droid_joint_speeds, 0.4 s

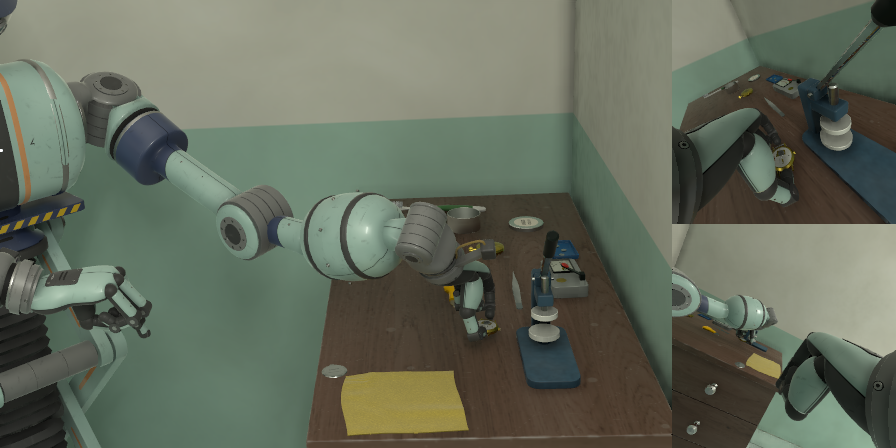R joints 68 48 -77 127 -149 36 -122, 501 -2 123, 28 49 -83, 63 56 54, 0, tips 21 44 80, 18 46 124, 6 44 75, -10 40 66. L joints 62 9 -1 43 -37 -104 106, 682 440 18, 20 13 -97, 48 -88 -1, 27, tips 16 -19 107, 16 -76 108, 6 -45 63, -11 -43 56. Torso joints 302. Camera 1538 -554 680, -71 61 -35, 66 75 -6

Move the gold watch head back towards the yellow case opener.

[0.00, 0.00, 0.00, 0.00, 0.00, 0.00, 0.00, 1.00, 0.000, 0.000, 0.000, 0.000, 0.000, 0.000, 0.000, 0.000, 0.000, 0.000, 0.000, 0.000, 0.07, 0.00, 0.01, -0.22, 0.00, 0.08, 0.11, 0.88, 0.000, 0.000, 0.000, 0.000, 0.000, 0.000, 0.000, 0.000, 0.000, 0.000, 0.000, 0.000, 0.000]
